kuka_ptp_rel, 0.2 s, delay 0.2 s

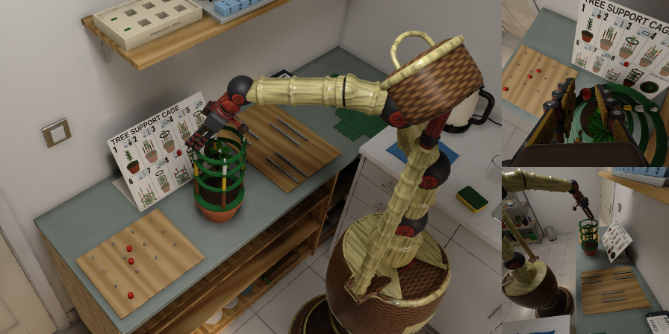R joints -42 1 23 80 -1 45 3, 544 462 390, 38 33 -86, 65 -76 0, 31. Torso joints 175. Camera -411 935 1463, 54 -39 -75, -53 -85 6

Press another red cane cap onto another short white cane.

PTP_REL {A1 -0.29, A2 -3.34, A3 0.23, A4 2.75, A5 -0.21, A6 0.33, A7 0.39}
GRIP(31.7)
